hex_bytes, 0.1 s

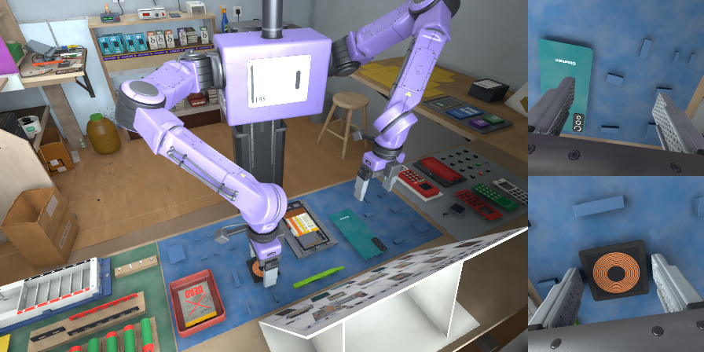R -3 602 407, 0 100 0, -37 0 93, 77. L 302 528 598, 0 100 0, 92 0 40, 88. Base. Camera 618, 0 62 78, 100 0 0

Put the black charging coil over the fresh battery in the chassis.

7FA80180080080080058C8008008008008008000FF800800800
